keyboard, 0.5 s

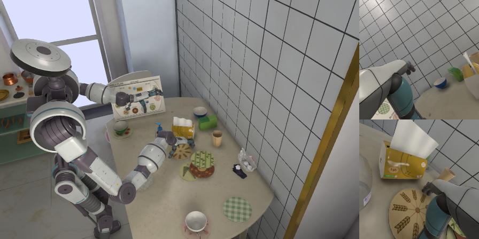R -51 1434 1380, 1 100 1, 84 -1 54, 119, tips 21 -29 143, 30 148 142, 5 149 142. L -245 1262 1728, 62 75 22, -71 66 -25, 119, tips 22 38 138, 30 -152 138, 5 -153 138. Base. Camera 1441, -3 64 77, 100 4 0

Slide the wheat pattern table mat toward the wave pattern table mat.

R> a76 f1 s44 k1 e15 j1
